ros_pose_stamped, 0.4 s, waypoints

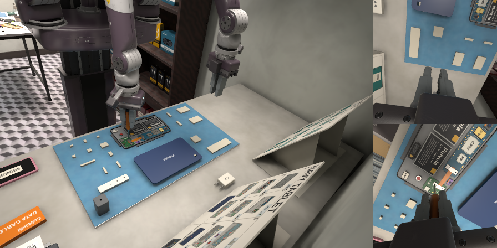R 385 -64 93, 0 0 -100, 72 69 0, 16. L 514 201 216, 0 0 -100, -100 1 0, 14. Base. Camera 932 -361 578, -55 58 -60, 64 75 14
right_pose: {position: {x: 0.3855, y: -0.0641, z: 0.0932}, orientation: {x: -0.393, y: -0.920, z: -0.001, w: 0.000}}
right_gripper: {position: 0.0161}
left_pose: {position: {x: 0.5142, y: 0.2009, z: 0.2164}, orientation: {x: -0.703, y: 0.711, z: 0.001, w: 0.001}}
left_gripper: {position: 0.0142}
base: {forward: 0.0000, left: 0.0000, turn_left: 0.000}

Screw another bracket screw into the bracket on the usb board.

right_pose: {position: {x: 0.3854, y: -0.0642, z: 0.0914}, orientation: {x: -0.775, y: -0.632, z: -0.001, w: -0.001}}
right_gripper: {position: 0.0090}
left_pose: {position: {x: 0.5142, y: 0.2002, z: 0.2168}, orientation: {x: -0.703, y: 0.711, z: 0.001, w: 0.001}}
base: {forward: -0.0003, left: -0.0003, turn_left: 0.000}
